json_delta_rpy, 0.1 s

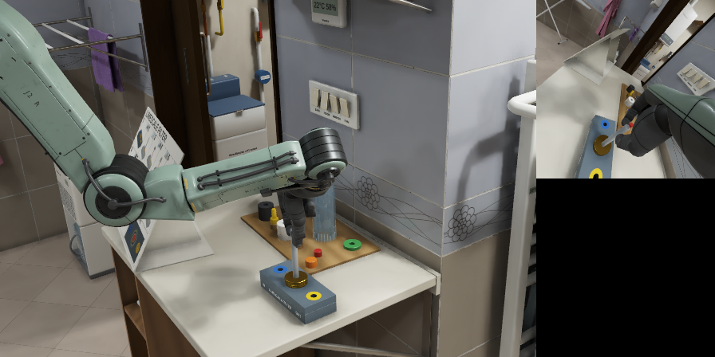R 565 -89 155, 3 9 -100, 27 96 10, 9, tips 19 36 148, 21 76 150, 8 53 89, -13 48 79. Base. Camera 6 -1056 753, 43 81 -39, 87 -49 -7

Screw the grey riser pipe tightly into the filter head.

{}
